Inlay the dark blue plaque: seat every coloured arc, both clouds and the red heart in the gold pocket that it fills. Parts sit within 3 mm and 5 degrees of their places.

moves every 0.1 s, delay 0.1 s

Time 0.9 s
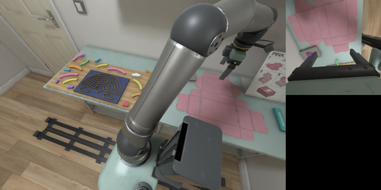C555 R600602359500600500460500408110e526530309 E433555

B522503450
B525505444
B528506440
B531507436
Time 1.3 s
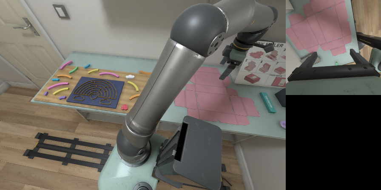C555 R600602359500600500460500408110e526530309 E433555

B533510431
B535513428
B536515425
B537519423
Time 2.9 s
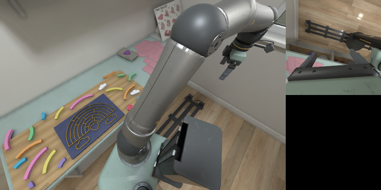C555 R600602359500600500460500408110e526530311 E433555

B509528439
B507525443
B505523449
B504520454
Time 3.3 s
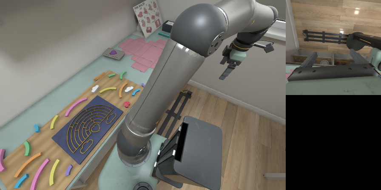C555 R600602359500600500460500408110e526530310 E433555

B502517459
B501514465
B501512472
B501509479
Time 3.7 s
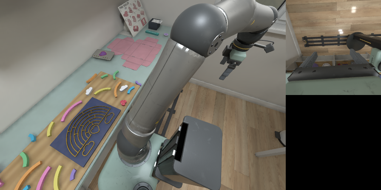C555 R600602359500600500460500408110e525530309 E433555

B500506485
B499503491
hold
hold
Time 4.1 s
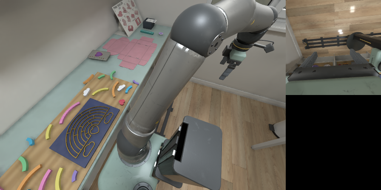C555 R600602359500600500460500408110e525530309 E433555

hold
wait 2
E505500
E525500
E556500
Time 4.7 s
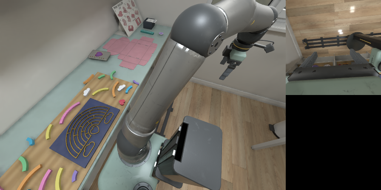C555 R600602358500600500460500408110e526530308 E433555

E589500
E615500
E627500
E623500
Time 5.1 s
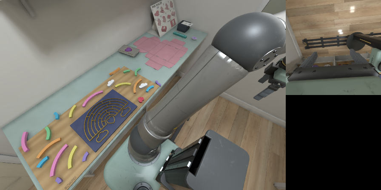C555 R635602319500600500432500426110e549530296 E452555

E604500
E572500
hold
hold
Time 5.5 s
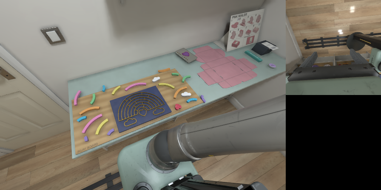C555 R659602246500600500406500466110e572530265 E480555

hold
hold
hold
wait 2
R497501512500500500460
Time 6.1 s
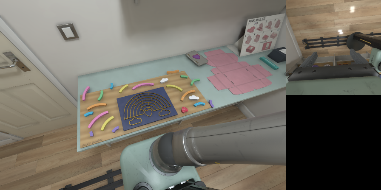C555 R660602237500600500404500471110e574530261 E483555

R494502525500500500460
R490502539500500500460
R487503548500500500470
R482503555
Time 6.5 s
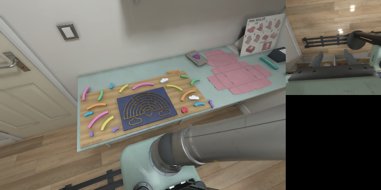C555 R657603247500600500404500471059e570528265 E483555

R478503557
R475504556
R472504555
R469504553
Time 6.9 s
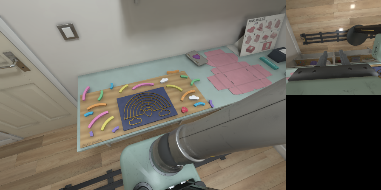C555 R648605272500600500404500471039e560524272 E483555

R467503550
R464504549
R462504548
R459503546
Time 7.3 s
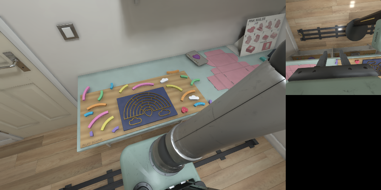C555 R633607295500600500404500471039e549520275 E483555

R457503543
R454504541
R453504538
R451504536
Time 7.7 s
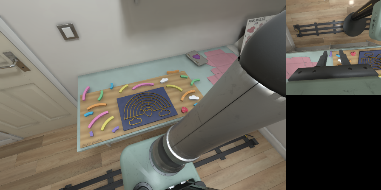C555 R614608315500600500404500471039e539518276 E483555

R449504534
R447504531
R446504528
R444503525
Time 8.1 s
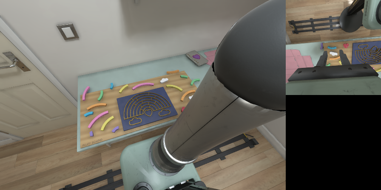C555 R592610330500600500404500471039e530518274 E483555

R443503522e480500493
R442504518e480501493
R441505515
R440504512
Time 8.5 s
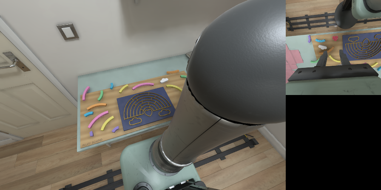C555 R566612340501600500404500471039e521518270 E483555

R439503509
R439504505
R439504502
R439504498e485503488
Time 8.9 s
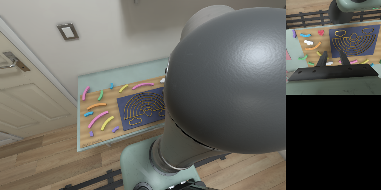C555 R539614344501600500404501471039e515518265 E483555

R441503495e485503488
R448503492e489503488
R457503491
R470502493
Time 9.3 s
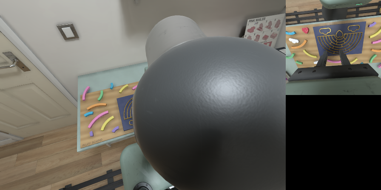C555 R514615342501600500404501471039e509520260 E483555

R481501496
R491500498
hold
hold
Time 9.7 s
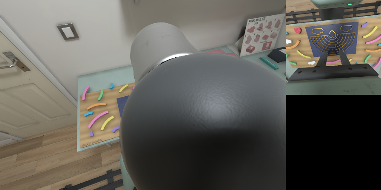C555 R504616340500600500404500471039e507520257 E483555

hold
hold
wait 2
R500502500
R500506500e499506500
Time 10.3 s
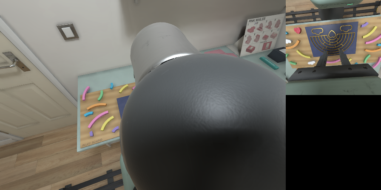C555 R504616340500600500404500471039e507520258 E483555

R500512500e498514499
R500518500e499519499
R500523500e501520501
R500526500e502520503
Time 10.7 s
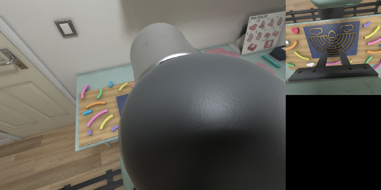C555 R504617340500600500404500471039e507519258 E483555

R500523500e501520501
R500521500e500520500
R500519500e499520499
R500519500e500520499
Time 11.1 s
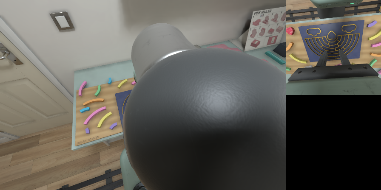C555 R504618340500600500404500471039e508519258 E483555

R500519500e500520499
R500521500e500520500
R500520500e500520500
R500519500e500520500
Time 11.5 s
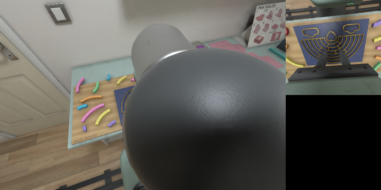C555 R504618340500600500404500471039e508519258 E483555

R500520500e500520500
R500520500e500520500
R500517500e499520499
R500513500e497521496
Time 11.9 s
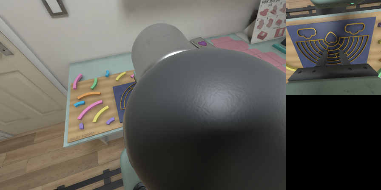C555 R504618340500600500404500471039e508519258 E483555

R500507500e498513497
hold
hold
hold
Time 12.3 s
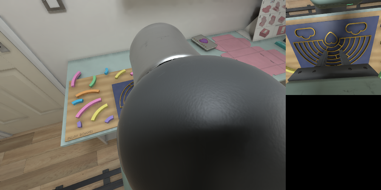C555 R504616340500600500404500471039e507520257 E483555

hold
R502500501500499500500
R509500508500493500500
R518501516500486500500
R530501525500479500500
